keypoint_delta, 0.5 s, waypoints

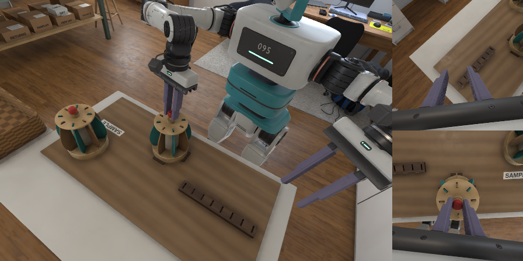R -29 451 466, -6 100 -7, -74 0 68, 24. L 257 375 182, -55 82 -19, -32 1 95, 44. Base. Camera 656, 9 75 66, 99 -11 0

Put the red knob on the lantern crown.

R500514499483501517518500484 B500500500
